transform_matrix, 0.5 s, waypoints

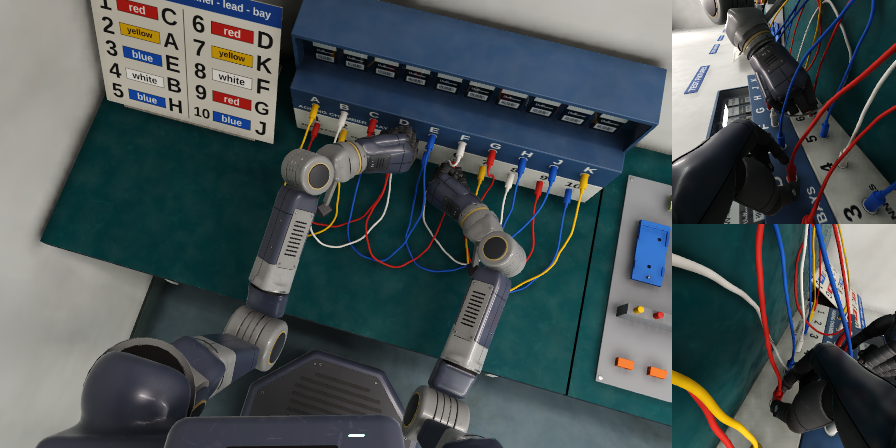R 624 -94 50, 89 -1 -46, -2 100 -5, 0, tips 15 35 124, 17 56 126, 7 45 63, -10 43 56, -21 42 51. L 627 22 133, 83 -5 -55, 4 100 -4, 13, tips 15 -27 124, 15 -67 125, 6 -43 74, -10 -41 64, -22 -40 58. Base. Camera 149 -10 1148, 27 9 -96, 29 -96 -1
right matrix: -0.460 -0.020 0.888 0.624 -0.054 0.999 -0.006 -0.094 -0.886 -0.050 -0.461 0.050; gripper: 0.000; thumb: 0.015 0.035 0.124; index: 0.017 0.056 0.126; middle: 0.007 0.045 0.063; ring: -0.010 0.043 0.056; little: -0.021 0.042 0.051
left matrix: -0.550 0.039 0.834 0.627 -0.011 0.998 -0.054 0.022 -0.835 -0.039 -0.549 0.133; gripper: 0.013; thumb: 0.015 -0.027 0.124; index: 0.015 -0.067 0.125; middle: 0.006 -0.043 0.074; ring: -0.010 -0.041 0.064; little: -0.022 -0.040 0.058
base: 0.000 0.000 0.000

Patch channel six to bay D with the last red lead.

right matrix: -0.459 -0.016 0.888 0.631 -0.051 0.999 -0.008 -0.096 -0.887 -0.049 -0.459 0.053; thumb: 0.019 0.068 0.108; index: 0.023 0.024 0.108; ring: -0.010 0.043 0.057
left matrix: -0.548 0.033 0.836 0.628 -0.015 0.999 -0.049 0.021 -0.837 -0.039 -0.546 0.132; ring: -0.010 -0.040 0.066; little: -0.021 -0.039 0.060
base: 0.001 0.000 0.000
